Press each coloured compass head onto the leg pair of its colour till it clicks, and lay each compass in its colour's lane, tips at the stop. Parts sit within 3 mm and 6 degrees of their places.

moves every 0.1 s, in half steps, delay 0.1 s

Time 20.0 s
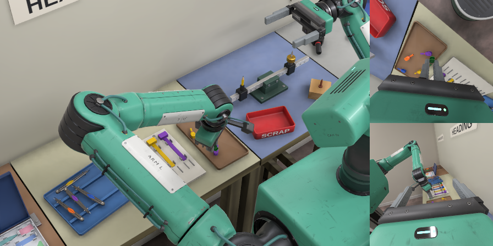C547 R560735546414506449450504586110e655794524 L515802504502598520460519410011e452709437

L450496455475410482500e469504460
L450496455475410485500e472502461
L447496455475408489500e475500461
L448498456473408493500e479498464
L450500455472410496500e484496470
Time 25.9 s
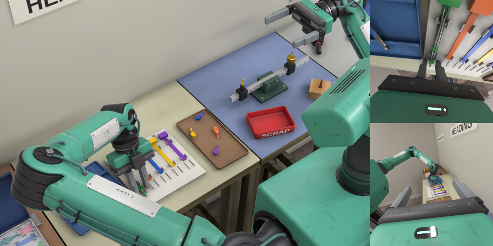C547 R560735546414506449450504586110e655794524 L470810474524592469578500562022e434717411

L492472495504500502500
L466468485513496513500
L434470474523492526500e479482422
L410476465532488534500e474494394
L396486462537486539500e474512378
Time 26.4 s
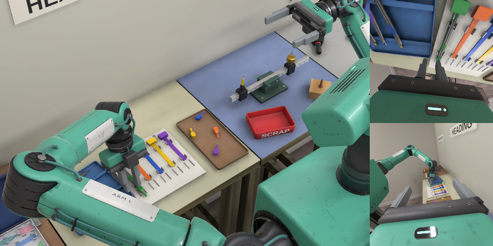C547 R560735546414506449450504586110e655794524 L465805472518595476577502564022e432713401

L393492461541486541500e480526377
L394496463542486540500e486544375
L402498465539488535500
L413504468535490531500
L438506479525492522500
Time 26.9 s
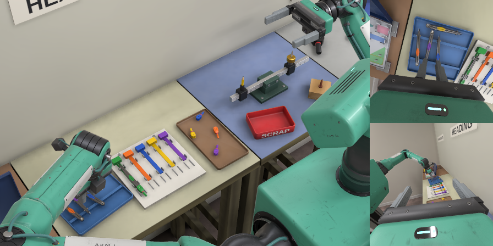C547 R560735546414506449450504586110e655794524 L434802461480597515566501575022e427720366

L465506488514496512500
L486504497507498508500
hold
L502498499
hold
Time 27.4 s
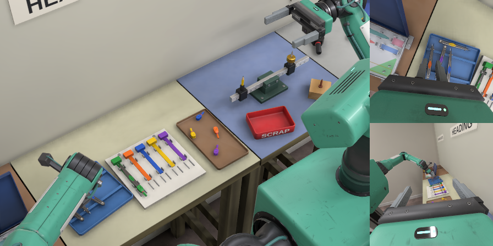C547 R560735546414506449450504586110e655794524 L425804458468591527563499578022e428725356

hold
L497504499
L494510501497500499500
L496514500
L498516501
L500518500
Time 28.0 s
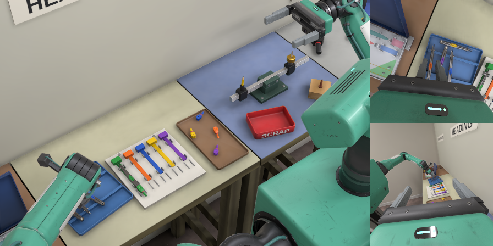C547 R560735546414506449450504586110e655794524 L424806458468591525563500578022e428725357

L500518500
L501512497
hold
L502498499
L502498499500500500477
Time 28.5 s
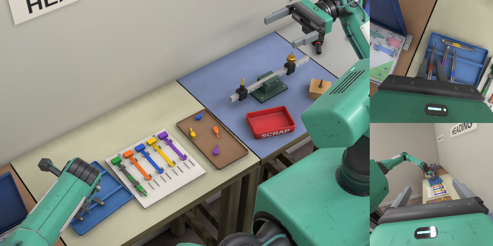C547 R560735546414506449450504586110e655794524 L423810458468591525563500578022e427726358

hold
hold
hold
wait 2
L502486499
L505476501
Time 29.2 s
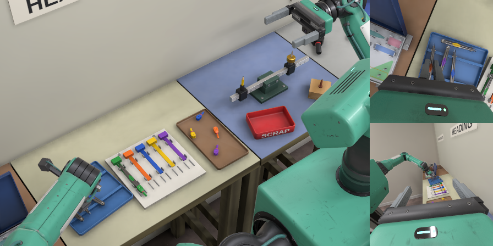C547 R560735546414506449450504586110e655794524 L423810458468591525563500578011e427726359

L525470515500504500500
L548470534500508500500
L570476551500510500500
L588484562500512500500
L591492562500514500500e500482593
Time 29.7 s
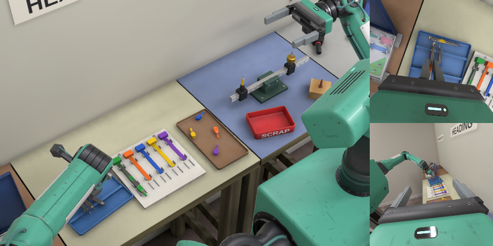C547 R560735546414506449450504586110e655794524 L433803466470591527566500575011e427724366

L592496564500516500500e503480596
L592500564500516500500e508490600
L591502562502514499500e514500601
L579506555502512499500e515502589
L566510544502510499500e516504574
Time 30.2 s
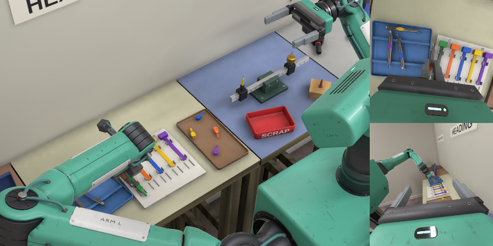C547 R560735546414506449450504586110e655794524 L458803484473591530576500565011e428720392

L542512528500508500500
L523512514
L509506504502502499500
hold
hold
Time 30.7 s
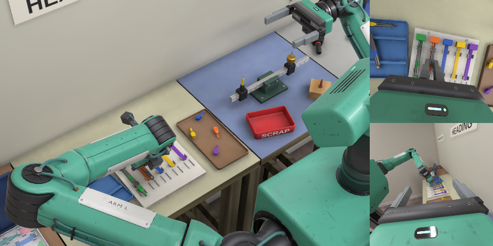C547 R560735546414506449450504586110e655794524 L469806491476591532580500560011e431722404

hold
L500510500
L499518503498500501500
L498520501
L499514498500500500512
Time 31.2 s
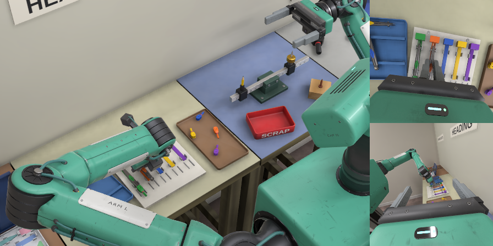C547 R560735546414506449450504586110e655794524 L469808492476591532580500560011e431723405

L501506497
hold
L499500498
hold
hold
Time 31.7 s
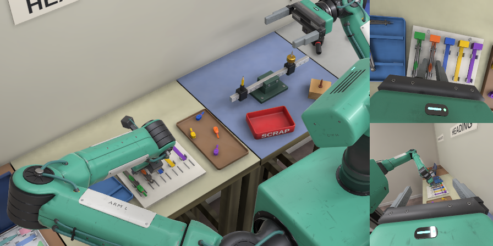C547 R560735546414506449450504586110e655794524 L468810492476592532580500560023e431724405

L501498497
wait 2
L501488497
L503478501
L519472512501504502500
L540470528500510500500e515482537
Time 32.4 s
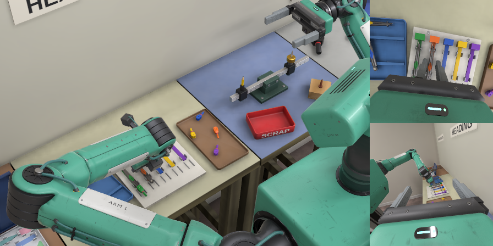C547 R560735546414506449450504586110e655794524 L469808492476592532580500560023e431723405

L563476544500514500500e528480563
L579482555500516500500
L589488559500518500500
L592492561500520500500e547500586
L592496561500520500500e550504584
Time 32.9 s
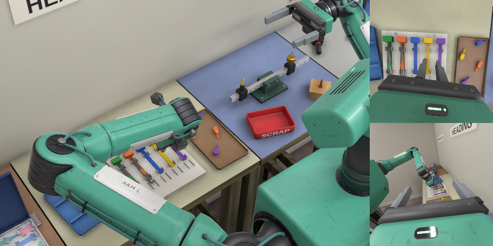C547 R560735546414506449450504586110e655795524 L489803506480592535588501548023e439720421

L593498563502520499500e555508581
L590502561502518499500e556512574
L585502557502518499500e557516568
L573504548502516499500e549514555
L556508536502512499500e543516544
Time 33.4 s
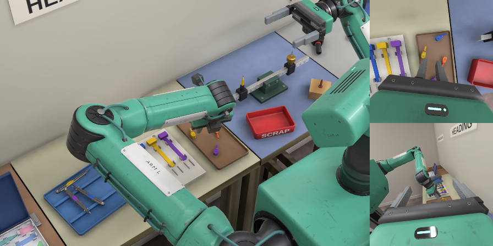C547 R560735546414506449450504586110e655794524 L513803524487592538595500531023e454722443

L536508525502508499500e529514529
L519508512502504499500
L508504502
hold
hold
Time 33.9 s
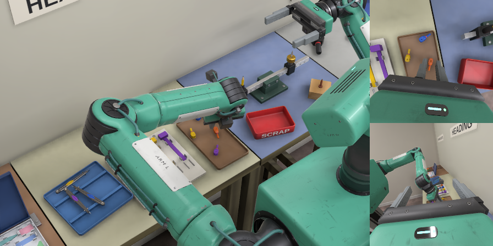C547 R560735546414506449450504586110e655794524 L521805529489591539596500526023e461724450

L499512498503504501500
L499524498503506501500
L498526497
L499520498500502500500
L499510498
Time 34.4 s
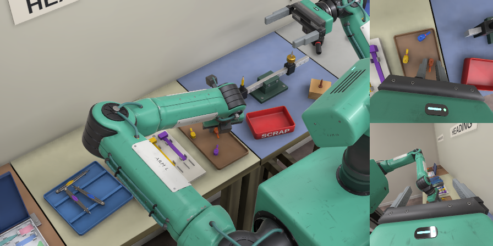C547 R560735546414506449450504586110e655794524 L520810529490591540597500524023e460727450

hold
hold
L501498497500500500477
hold
hold
hold
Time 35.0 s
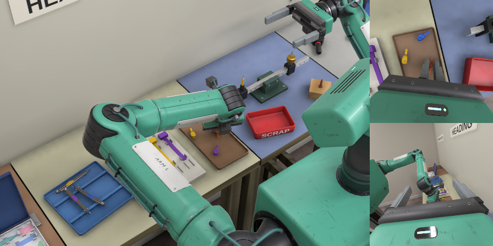C547 R560735546414506449450504586110e655794524 L521811529490591540597500523012e461728450

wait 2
L499488498
L496476493
L483468475500494500500
L466466455500490500500
L448470433500486500500e453472449
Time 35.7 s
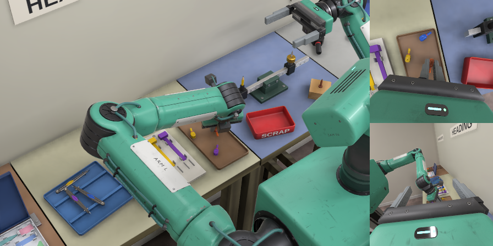C547 R560735546414506449450504586110e655794524 L519807527490591540597500525011e459725448

L436480417499482498500e446476437
L431488411499480498500e444484429
L430492409498480501500e447490427
L431496408498480501500e450494423
L431500408498480501500e451498418
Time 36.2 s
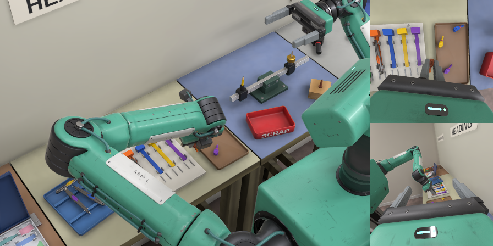C547 R560735546414506449450504586110e655794524 L502802506484591538592499540011e444720430

L431504408500480500500e456502414
L432506413501480502500e461504414
L441510424501482502500e467508422
L453516437500486500500e479512438
L471516459500490500500
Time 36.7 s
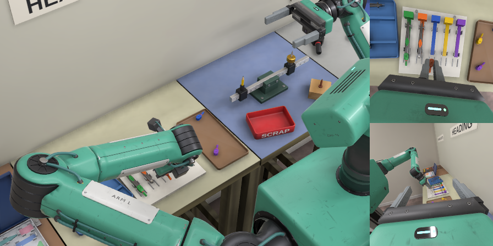C547 R560735546414506449450504586110e655794524 L486803484477591535583500555011e432720407

L485514479
L495508491498498501500
L498502497
hold
hold
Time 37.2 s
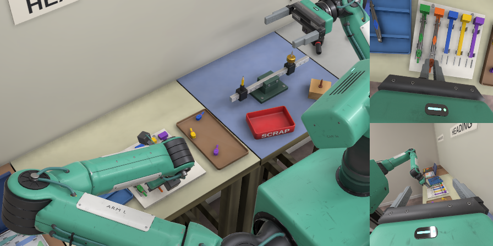C547 R560735546414506449450504586110e655795524 L480807477475591533580500560011e430722401

L501508497500498500500
L500516500500496500500
L498514501500496500500
L498510501
L496504505
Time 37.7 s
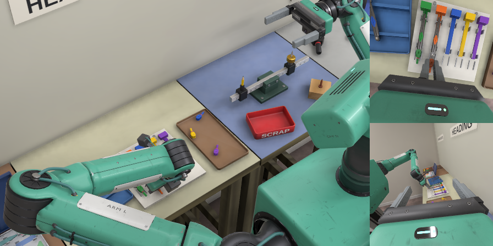C547 R560735546414506449450504586110e655795524 L480810477474591532578500562011e430724402

L493500509
L489500513
L487500517
L485500518
L485500518
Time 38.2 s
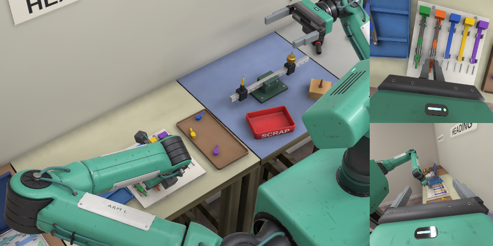C547 R560735546414506449450504586110e655795524 L478810480475592531578500562011e430724403

L483500519
L485500518e501496506
hold
hold
hold
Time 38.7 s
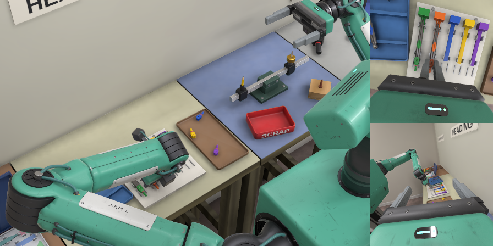C547 R560735545414506449450503586110e655794524 L477810481476592530579500562011e431724403

hold
L492500507
L497500499
L501500495
L504500491
hold
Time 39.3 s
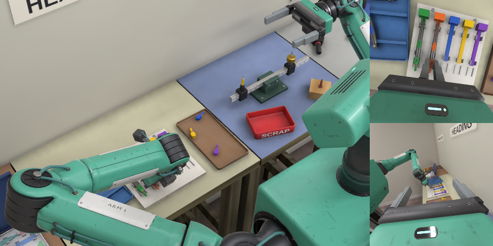C547 R560735546414506449450504586110e655794524 L477810481475591532578500562011e430724403

hold
hold
L502500496
hold
L500500500
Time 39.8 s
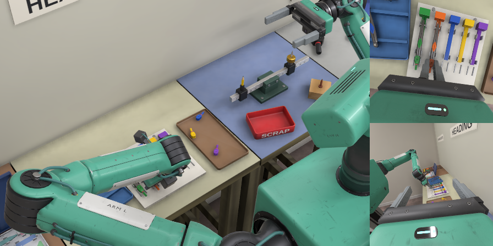C547 R560735546414506449450504586110e655794524 L477810480474591532578500562011e430724403

L497500502
L496500505
L498500504500500500511
L498500501
hold
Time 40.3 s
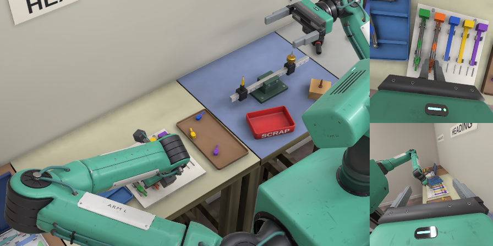C547 R560735546414506449450504586110e655794524 L477810481474591532578500562022e430724403

hold
hold
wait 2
L499484498
L490470494e498480485
L459466482499498498500e490478452
